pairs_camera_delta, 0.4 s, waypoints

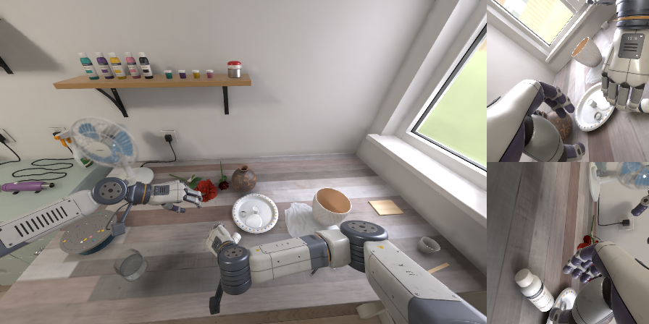R -58 283 576, 29 32 90, -87 -30 39, 52, tips 15 13 124, 21 80 126, 4 81 125, -13 81 122, -27 82 109. L -181 152 553, 33 55 77, -91 41 9, 44, tips 15 -17 125, 24 -76 125, 6 -76 125, -10 -41 66, -21 -39 60. Base. Head 4 38. Camera 661, 0 -79 -62

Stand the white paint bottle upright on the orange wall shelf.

R: position x=+3 y=+10 z=+14 rotation rx=-0.1 ry=+0.0 rz=+0.1 grip=-1 thumb thumb_x=+0 thumb_y=+0 thumb_z=+0 index index_x=+0 index_y=+0 index_z=+0 ring ring_x=+0 ring_y=-1 ring_z=+0 little little_x=+0 little_y=+0 little_z=+0 | L: position x=+0 y=+0 z=+0 grip=-1 thumb thumb_x=+0 thumb_y=+0 thumb_z=+0 middle middle_x=+0 middle_y=+0 middle_z=+0 ring ring_x=+0 ring_y=+0 ring_z=+0 little little_x=+0 little_y=+0 little_z=+0 | base forward=+0 left=+0 turn_left=+0.0
